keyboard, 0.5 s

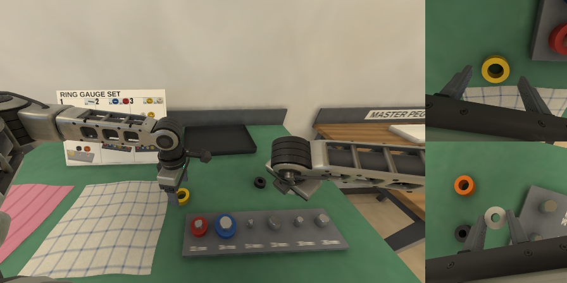R 231 352 257, 43 85 30, 57 0 -82, 34. L -102 383 268, 0 100 0, -15 0 -99, 78. Base. Camera 432, 0 59 81, 100 0 0

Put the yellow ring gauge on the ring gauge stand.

R> a104 f1 s67 e6 x10
